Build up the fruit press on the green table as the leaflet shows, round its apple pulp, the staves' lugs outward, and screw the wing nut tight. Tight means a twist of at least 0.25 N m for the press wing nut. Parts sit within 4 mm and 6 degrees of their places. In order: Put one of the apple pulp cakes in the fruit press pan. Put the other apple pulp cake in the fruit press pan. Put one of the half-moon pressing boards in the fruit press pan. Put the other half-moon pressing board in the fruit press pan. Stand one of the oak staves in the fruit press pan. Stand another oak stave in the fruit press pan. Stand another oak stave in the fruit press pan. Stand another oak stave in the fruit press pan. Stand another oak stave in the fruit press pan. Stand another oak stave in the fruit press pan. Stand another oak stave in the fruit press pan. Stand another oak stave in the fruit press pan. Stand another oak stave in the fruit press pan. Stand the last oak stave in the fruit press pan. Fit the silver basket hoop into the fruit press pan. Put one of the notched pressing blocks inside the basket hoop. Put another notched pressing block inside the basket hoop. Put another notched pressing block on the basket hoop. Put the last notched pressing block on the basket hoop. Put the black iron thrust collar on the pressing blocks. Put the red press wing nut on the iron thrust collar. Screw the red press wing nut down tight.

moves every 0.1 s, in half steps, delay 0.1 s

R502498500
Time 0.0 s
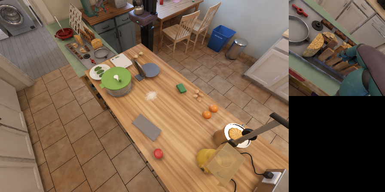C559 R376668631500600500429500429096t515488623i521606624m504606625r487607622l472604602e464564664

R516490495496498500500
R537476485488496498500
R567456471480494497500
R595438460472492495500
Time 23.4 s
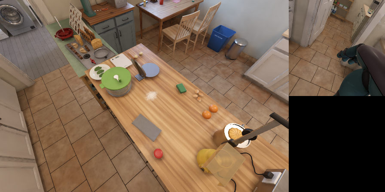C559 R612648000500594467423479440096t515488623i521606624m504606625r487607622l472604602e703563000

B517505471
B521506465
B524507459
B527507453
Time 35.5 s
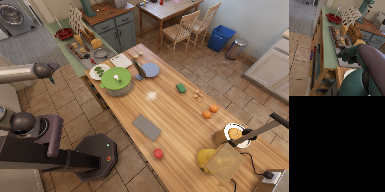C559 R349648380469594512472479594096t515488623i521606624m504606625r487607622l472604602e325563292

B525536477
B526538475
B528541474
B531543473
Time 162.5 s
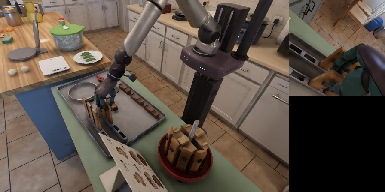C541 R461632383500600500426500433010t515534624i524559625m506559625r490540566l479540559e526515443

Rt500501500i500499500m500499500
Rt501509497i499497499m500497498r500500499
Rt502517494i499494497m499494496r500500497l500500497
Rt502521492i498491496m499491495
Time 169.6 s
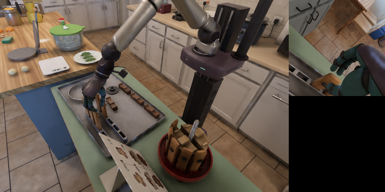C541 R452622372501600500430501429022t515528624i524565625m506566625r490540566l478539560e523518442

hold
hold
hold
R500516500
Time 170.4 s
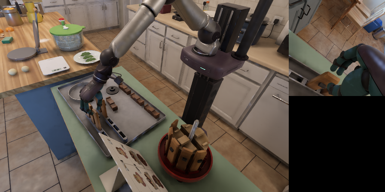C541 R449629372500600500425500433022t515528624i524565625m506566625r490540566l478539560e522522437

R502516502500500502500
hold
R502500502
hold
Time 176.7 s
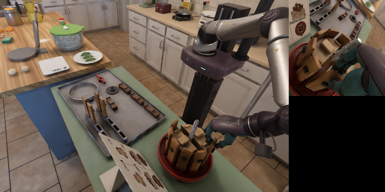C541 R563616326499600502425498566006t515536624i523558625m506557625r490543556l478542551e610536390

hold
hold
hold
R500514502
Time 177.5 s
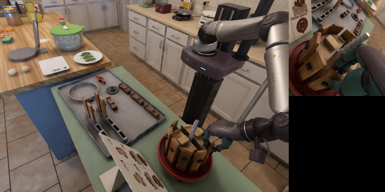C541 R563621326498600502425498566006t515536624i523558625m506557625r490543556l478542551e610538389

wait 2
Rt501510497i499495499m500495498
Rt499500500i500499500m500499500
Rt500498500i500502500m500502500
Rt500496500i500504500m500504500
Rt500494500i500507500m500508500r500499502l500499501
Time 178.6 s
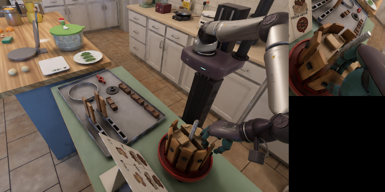C541 R563622326499600502425498566022t515528624i524565626m506566626r490541560l478541554e610539388

R500440502l500500502
R498398504l500500502
R496362504500498500500r500501502
R483358508500494500500
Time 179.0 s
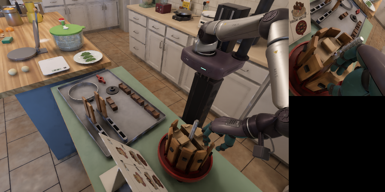C541 R563615326499600502425498566022t515528624i524565626m506566626r490539564l478540558e610535390

R463378511500488500500l501499501
R426416521500478500500e486450527
R387452533500464500500r500500501
R354486546500454500500
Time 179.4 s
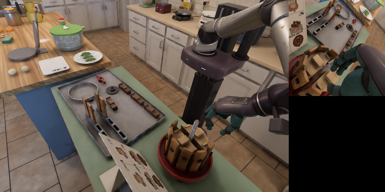C541 R555594327499600501420498559022t515528624i524565626m506566626r490540566l479539559e607523396

R338514555500446500500
R333532564500444500500
R334542570500442500500
R336546575498442500500
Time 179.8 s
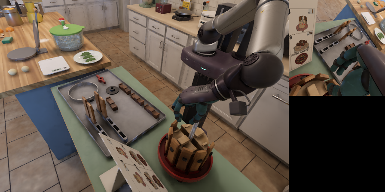C541 R533595335499600501407499537022t515528624i524565626m506566626r490540566l479539559e602516400

R339548583498442500500
R342548589498442500500
R346550595498440500500
R351548600498442500500
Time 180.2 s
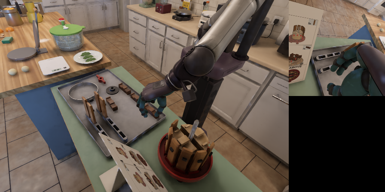C541 R503604349500600501400500501022t515528624i524565626m506566626r490540566l479539559e584508406

R355548604498442502500
R365544605498446500500
R377542604498450500500e345490585
R387536599496452500500e347498601
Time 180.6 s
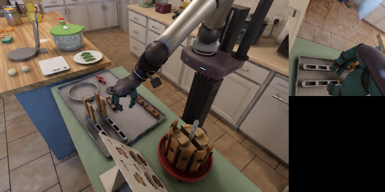C541 R483611363500600502404501473022t515528624i524565626m506566626r490540566l479539559e566506413

R395536598496454500500e350508616
R399536600498456502500e350520634
R403534599498458502500e359532646
R414534590498464500500
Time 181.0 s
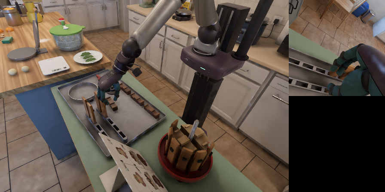C541 R465618379501600501414501449022t515528624i524565626m506566626r490540566l479539559e542506431

R431532577496470500500
R456522548
hold
R495502509
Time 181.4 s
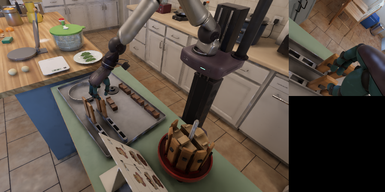C541 R452623393500600501425500434022t515528624i524565626m506566626r490540566l479539559e525513452

hold
hold
R502514500500498500500
R502530500
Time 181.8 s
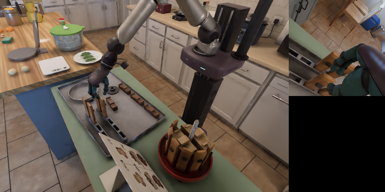C541 R452624393500600500425500433022t515528624i524565626m506566626r490540566l479539559e524513453

R502542500
R502544500
R502532502
hold
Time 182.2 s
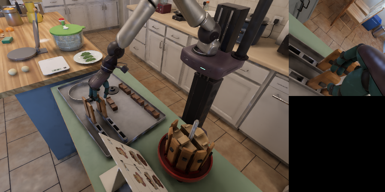C541 R452629393500600500426500433022t515528624i524565626m506566626r490540566l479539559e521517453

R502506502
hold
hold
hold
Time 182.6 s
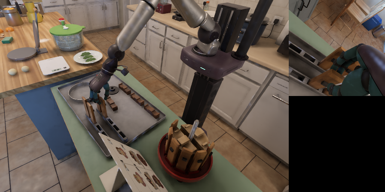C541 R452632393500600500426500433022t515528624i524565626m506566626r490540566l479539559e520518452

hold
hold
R502498500
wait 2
Rt500505500i500494500m500494500
hold
Rt500505500i500493500m500494500
Rt500504500i500493500m500494500
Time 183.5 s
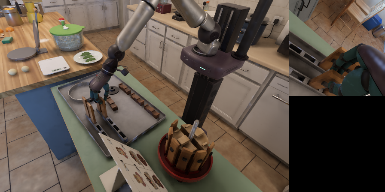C541 R452632393500600500426500433013t515532624i524560626m506561626r490540566l479539559e520518452

Rt500504500i500493500m500494500
Rt500499500i500498499m500494499
Rt501506498i499496498m500498498
Rt502515495i498494497m500496497r500501498l500500498
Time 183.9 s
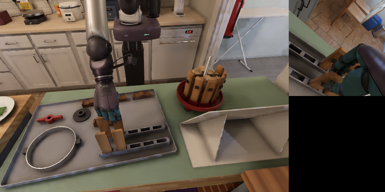C543 R471599337500600500520500402009t515531625i524556626m506555626r490540566l479539559e455485426

Rt502523492i498491497m499493496r500500497
Ri498490496m499491495r500500497l501500497
R501480504i498489496r500500497
R501446504r500500497l501501498
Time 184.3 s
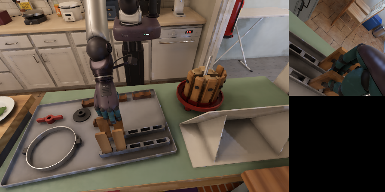C543 R471598337500600500521500402006t515534624i524556626m506556625r490540563l479539556e455484426

R506420508500498500500r500500497l500500498
R517412517500494500500r500500497l500500498
R540428538502484499500
R569450569502472499500r500501497l500501498
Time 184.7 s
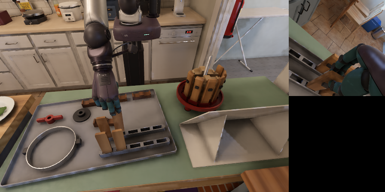C543 R473587339500600500522500403006t515534624i524555626m506556625r490540560l479540554e456479431

R595468597500464500500
R614478617500458500500
R621480627500454500500m500491496r500501499l500501498
R624482635502454499500
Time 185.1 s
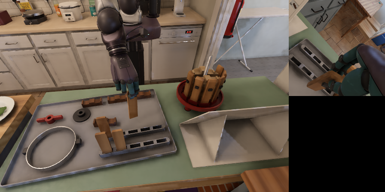C543 R489582353500600500541500409006t515534624i524555626m506556625r490541557l478541552e455471439

R623482636500454500500
R625484636502452499500r499501499
R626484634502452499500
R629484631502450499500
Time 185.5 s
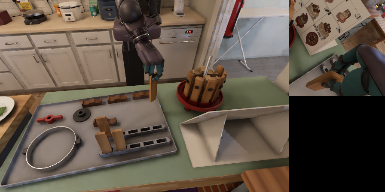C543 R510579375500600500564500423006t515534624i524555626m507556625r490542556l478541551e456466447

R634484625502446499500
R642484615500440500500
R636488589502438499500
R622498560502440499500
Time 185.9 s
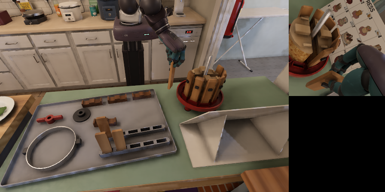C543 R535576396499600500587501450006t515534624i524555626m507556625r490542556l478541551e460464448

R589502532502454499500
R552504514
R522500506499488498500
Rt503521492r500501500
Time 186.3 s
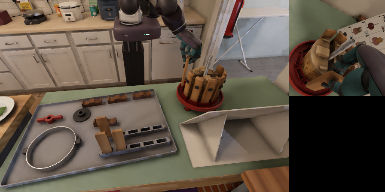C543 R547577399499600500595501468006t515534624i524555626m507556625r490542556l478541551e463468441

hold
hold
hold
hold
hold
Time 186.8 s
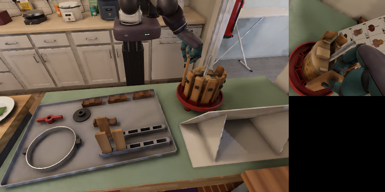C543 R547577399500600500595500469006t515534624i524555626m507556625r490543556l478541551e462468441

R496498501
hold
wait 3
R506504498500504497500
R514512495502508496500
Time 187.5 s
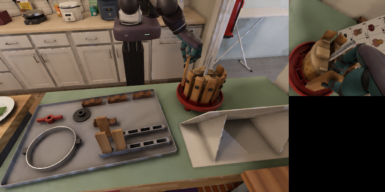C543 R547577399500600500595500469006t515534624i524555626m507556625r490543556l478541551e462468441

R514522495502508496500t504520492m498490495
R508530497500506497500
R503534500
R498534501
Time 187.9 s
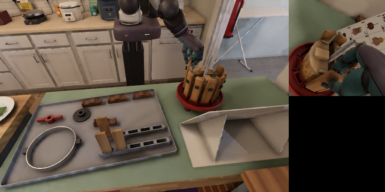C543 R549581398502600501594499465006t515534624i524556626m506556625r490543556l478541551e464471437

R500524503
hold
hold
R497500502
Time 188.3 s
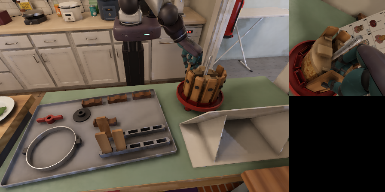C543 R549585398502600501594499465006t515534624i524556626m506556625r490543556l478541551e465472435

hold
hold
R498512501
R498526501
R498524501
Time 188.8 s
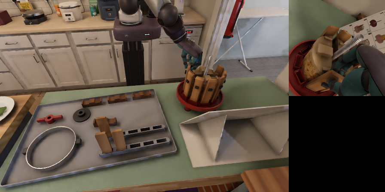C543 R549586398502600501594498465006t515534624i524556626m506556625r490543556l478541551e465473434

hold
R497504502
hold
hold
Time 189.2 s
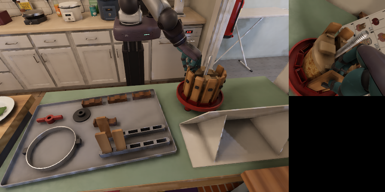C543 R549589398502600501594498465006t515534624i524556626m506556625r490543556l478541551e466474433

hold
Rt501510497i499495498m500495498
Rt500500501i500499500m500499500
Rt500498500i500502500m500502500
Rt500497500i500504500m500504500
Rt500494499i501511500m500509500r500499502l500499501
Rt500494500i500509500r500498504l501498505
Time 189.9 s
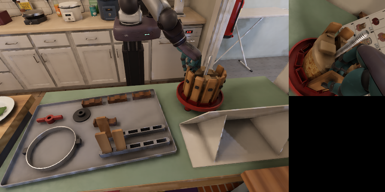C543 R549589398502600501594499465011t515531624i524558626m506558625r490543556l478541551e466474433

Rt500498500i499505500r500499503l500499504
Rt500501500r500499506l500499503
R498482501l501499504
R498452501r500499505l501499504
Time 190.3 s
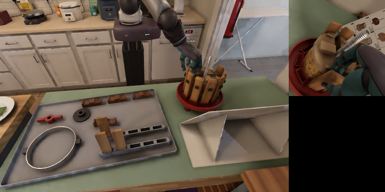C543 R549589398502600501594499465023t515527624i524566626m506566626r490541561l478540555e466474433

R492430496500502500500r500500502l501500503
R483426487500506500500r500500502
R462442464500514500500r500500501
R436464435500526500500i500499499
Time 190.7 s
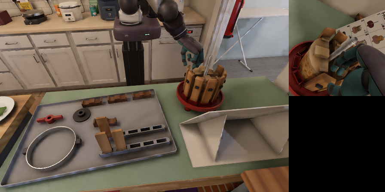C543 R548579397502600501593498463023t515528624i523566626m506566626r490540566l479539559e463469440

R410486409500534500500
R392502391500542500500m500499500
R383512382501544502500
R380518377500546503500
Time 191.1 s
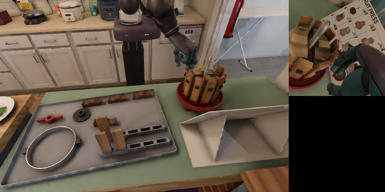C543 R533576382502600501584499446022t515528624i523565625m506565626r490540566l479539559e458469441

R381520379500546503500
R380520377498548501500
R380520377498548501500
R380520377498548501500
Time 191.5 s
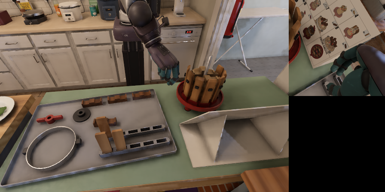C543 R514580362501600501567500426022t515528624i523565625m506565626r490540566l479539559e456473437

R380522377500546503500
R382522378500546503500
R382524378500546503500
R384526379498546501500
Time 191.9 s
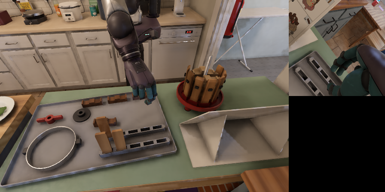C543 R494584341501600501545501411022t515528624i523565625m506565626r490540566l479539559e457479430

R395530391498542501500
R414534412498534501500
R441528439497524502500
R469518468
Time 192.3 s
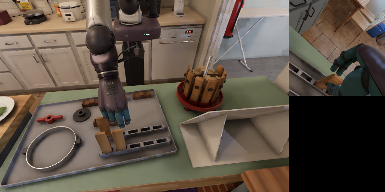C543 R478588326501600501526501403022t515528624i523565625m506565626r490540566l479539559e459486424

R489506488498506501500
hold
R498500501
hold
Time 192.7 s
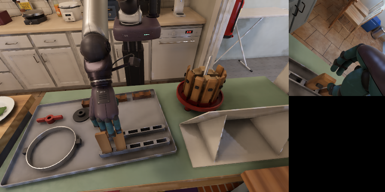C543 R474590321500600500520500402022t515528624i523565625m506565626r490540566l479539559e460489421

R500502503
R501514502
R501530502
R501542502
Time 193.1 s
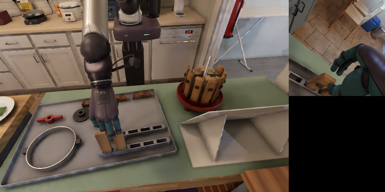C543 R474592321500600500520500402022t515528624i523565625m506565626r490540566l479539559e460490420

R500542500
R500530503
R500516503
hold
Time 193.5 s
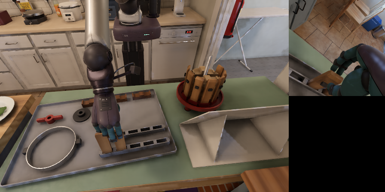C543 R475598321500600500520500402022t515528624i523565625m506565626r490540566l479539559e460493418

hold
hold
Rt500504500i500497500m500494499
hold
Rt500504500i500496500m500495499
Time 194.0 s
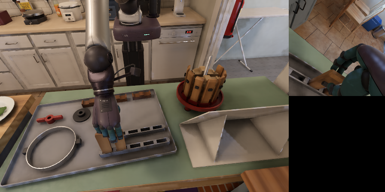C543 R475599321500600500520500402020t515529624i523564625m506564625r490540566l479539559e460494418

Rt500504500i500496500m500496500
Ri500496500m500496500
Rt500504500i500496500m500496500
Rt500499500i500496500m500501500
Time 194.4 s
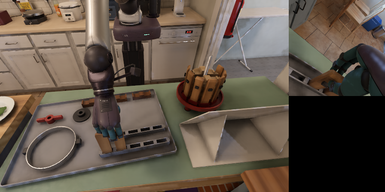C543 R475599321500600500520500402010t515533624i523559625m506558625r490540566l479539559e460494418

Rt500501500i500499500m500499500
Rt501509497i499498499m500496498r500500499
Rt501517495i499495498m500492497r500500497l500500498
R500494503t502521492i499492496m499490495
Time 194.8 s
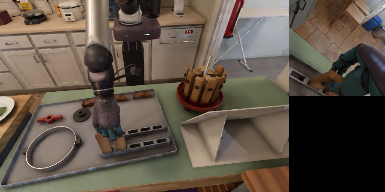C543 R475599321500600500520500402009t515533625i523558625m506557625r490540566l479539559e460494418

R500464503i499491497r500500497l501500497
R501432504r500500497
R506414515t501519493i498491497l501501498
R513418535500496500500r500500497l500501498
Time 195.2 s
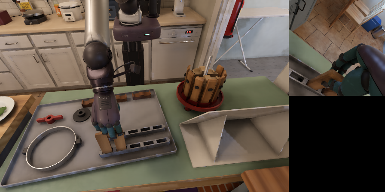C543 R475593321500600500520500402006t516535624i524558625m506557625r490540562l479539556e460489421

R530438569500494500500
R548458604500490500500r500501497l500500498
R564474634500488500500
R576482650500486500500r500501498l500501498
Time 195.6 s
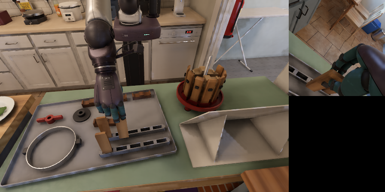C543 R479583330500600500523500403006t515535624i524558625m506557625r490540559l479540554e461480428

R587486655500486500500
R592486655502486499500
R598486654503486500500r500501499l500501499
R601486651503486500500
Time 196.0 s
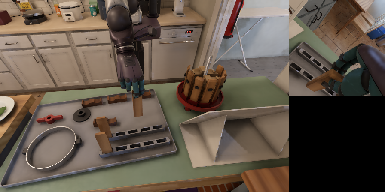C543 R495580357500600499531499405006t515535624i524558625m506557625r490541557l478541552e468465445

R604486647503486500500
R606486643502486499500r499501499
R604486634500486500500
R602486624500488500500
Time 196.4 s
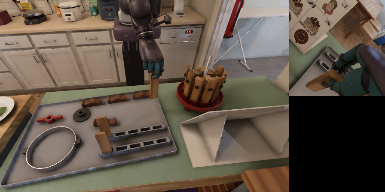C543 R510579378500600500537500407006t515535624i524558625m506557625r490542556l478542551e476459455

R595488611500488500500
R590488598502488499500
R586488588502488499500
R592490584502486499500
